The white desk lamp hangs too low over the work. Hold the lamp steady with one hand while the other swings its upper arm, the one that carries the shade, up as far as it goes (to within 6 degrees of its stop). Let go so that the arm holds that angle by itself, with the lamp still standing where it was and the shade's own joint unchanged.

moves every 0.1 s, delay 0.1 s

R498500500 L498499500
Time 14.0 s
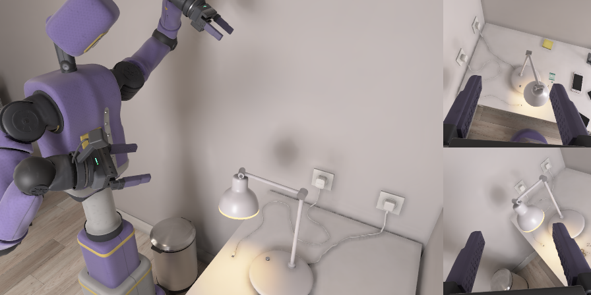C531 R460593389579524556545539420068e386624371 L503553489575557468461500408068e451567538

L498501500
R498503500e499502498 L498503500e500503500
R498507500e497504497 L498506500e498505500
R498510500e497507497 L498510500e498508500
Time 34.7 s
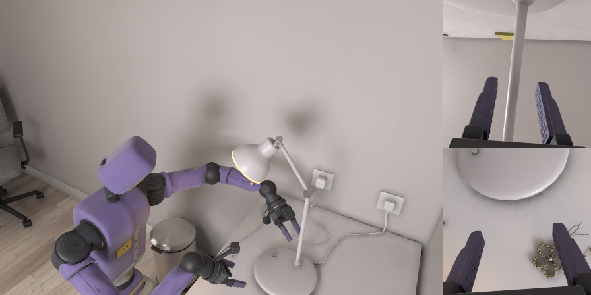C531 R512719421570565530540500408068e435710379 L561710451544551427586500552037e488685511

L502504492
L507509484500500500492
L509511481
L507510483500500500490
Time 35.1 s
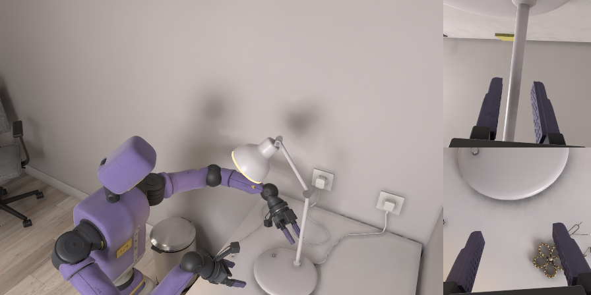C531 R512719421570565530539500408068e435710379 L563713448544551427586500552028e490686507

L504507488
L502504493
L499501497
hold
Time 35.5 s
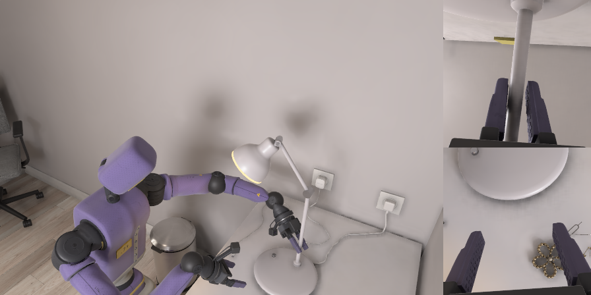C531 R512719421570565530539500408068e435710379 L566717442544552426586500551018e493688500

hold
L498499499500500500483
hold
hold
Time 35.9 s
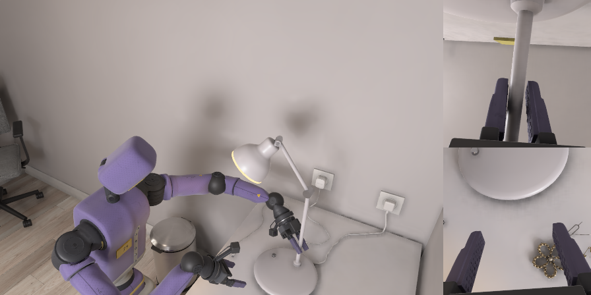C531 R512719421570565530540500408068e435710379 L566717442544552426586500552018e493688499

L498498501
L498498501500499499500
L496498500500497499500
L493498499500496500500
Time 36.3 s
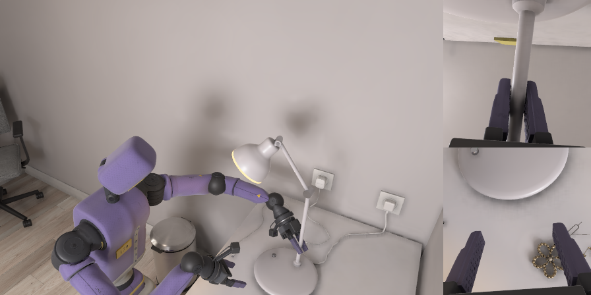C531 R512719421570565530540500408068e435710379 L566717442544551427586500552013e493688499

L490499498501494500500
L487499497501493500500
L486499497500494500500e498492507
L489499496500496500500e500491502
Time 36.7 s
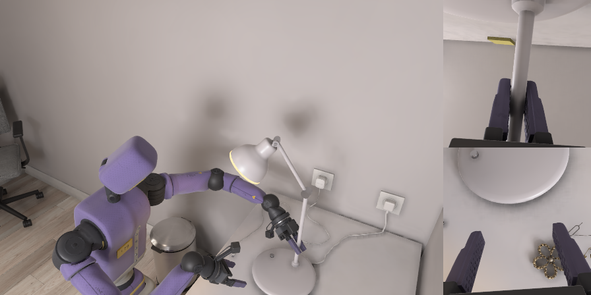C531 R512719421570565530540500408068e435710378 L564717441551552431581500559013e491686504

L492499497500498500500e501497499
L494499498500499500500
hold
hold
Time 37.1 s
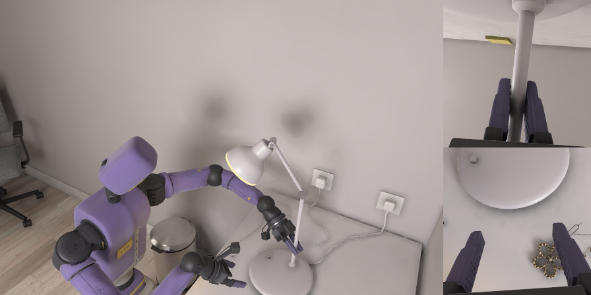C531 R512719421570565530540500408068e435710378 L562717441554551433578500563013e491684506

L495499498500500500521
hold
hold
hold
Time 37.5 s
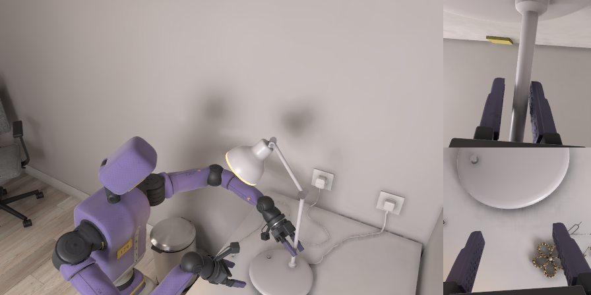C531 R511719421570564530539500408068e435710378 L562717440554551433578500562031e491684506

L498499501500500500514
L494495506
L488489514500500500521
L482482524
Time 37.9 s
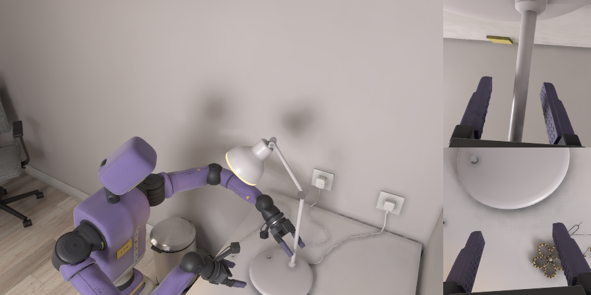C531 R512719421570565530540500408068e435710379 L560716442554551433578500562055e490684507

L478477531
L477476534
L477476535
L481479530
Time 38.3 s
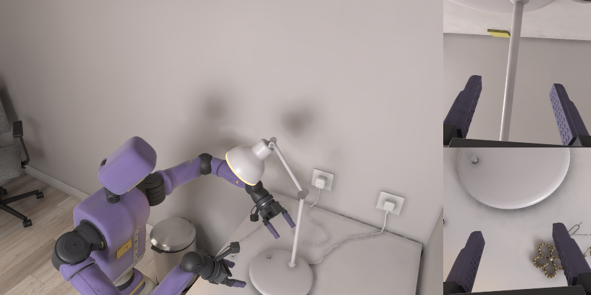C531 R512719421570565530540500408068e435710378 L552706457554551433578500563068e481681520

L485484522
L491490512
L496495504
hold
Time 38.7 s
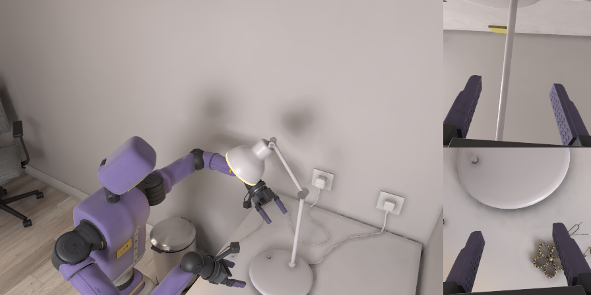C531 R512719421570565530540500408068e435710378 L547701465554551433578500563068e474680527

L498499500
hold
hold
hold
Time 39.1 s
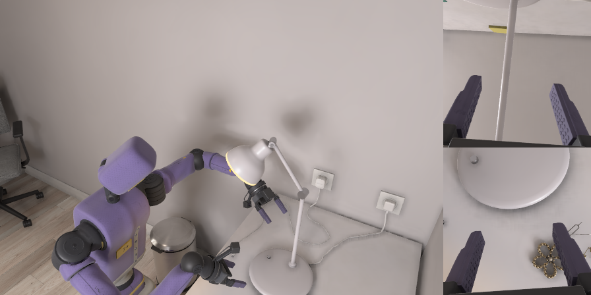C531 R512719421570565530540500408068e435710378 L547701465554551433578500562068e474680527

hold
hold
hold
hold
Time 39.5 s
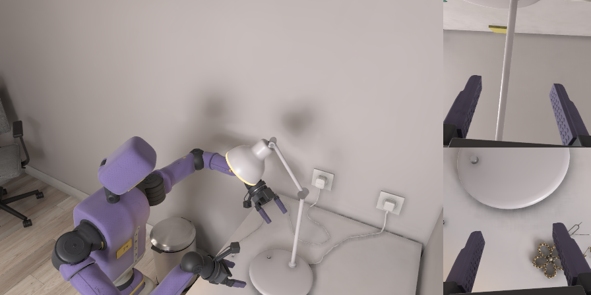C531 R512719421570565530540500408068e435710378 L547701465554551433578500562068e474680527

done
